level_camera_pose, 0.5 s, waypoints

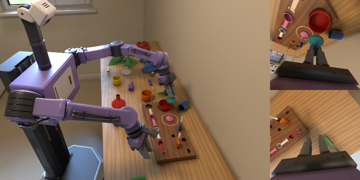R 51 710 487, 40 91 -11, -31 2 -95, 26. L 204 688 851, 34 87 -36, 73 0 69, 14. Base. Camera 844, 0 61 79, 100 0 0
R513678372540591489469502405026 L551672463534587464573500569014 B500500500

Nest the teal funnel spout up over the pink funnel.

L548675443524587457588499548000
